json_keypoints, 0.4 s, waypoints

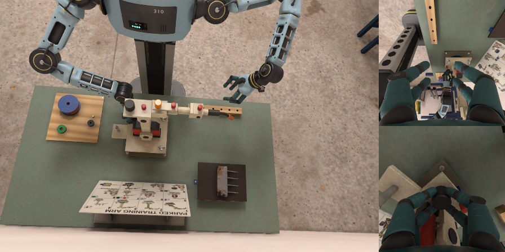R 336 -64 96, 10 14 -99, -77 63 1, 15, tips 19 -17 130, 19 15 130, -19 13 131, -19 -16 130. L 276 353 320, 0 -50 -86, 100 0 0, 44, tips 18 31 131, 19 -30 131, -19 -31 131, -19 30 131. Base. Camera 797 96 1325, -33 9 -94, -5 99 11
{"right": {"points": [323.9, -79.9, 214.3, 350.0, -74.7, 96.0, 322.8, -52.4, 96.2], "thumb": [19.1, -16.7, 130.1], "index": [18.6, 14.7, 130.4], "middle": [-18.6, 12.9, 130.6], "ring": [-18.6, -16.3, 129.8]}, "left": {"points": [275.5, 413.2, 423.7, 307.7, 352.7, 320.1, 243.3, 352.9, 319.9], "thumb": [18.4, 30.6, 130.8], "index": [18.6, -30.0, 130.8], "middle": [-18.6, -30.5, 130.5], "ring": [-18.6, 30.1, 130.6]}, "base": [0.0, 0.0, 0.000]}

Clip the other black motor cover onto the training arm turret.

{"right": {"points": [323.2, -80.5, 204.1, 344.7, -70.3, 86.0, 328.1, -56.8, 86.1], "thumb": [18.5, -3.9, 124.8], "index": [19.6, -5.4, 121.3], "middle": [-17.6, -7.2, 121.4], "ring": [-17.6, 2.9, 121.7]}, "left": {"points": [275.6, 413.0, 423.7, 308.0, 352.5, 320.1, 243.2, 352.7, 320.0], "thumb": [18.4, 30.4, 130.7], "index": [18.6, -30.4, 130.8], "middle": [-18.6, -30.8, 130.6], "ring": [-18.6, 30.4, 130.6]}, "base": [0.2, 0.5, 0.000]}
